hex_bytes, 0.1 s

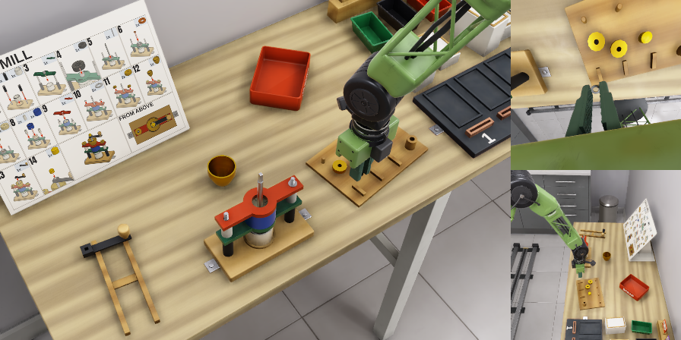R 206 1034 778, 0 100 0, 75 0 66, 14. Base. Camera 1099, 1 79 61, 100 -1 0

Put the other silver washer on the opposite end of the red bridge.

8117736F0801803820E92800800800
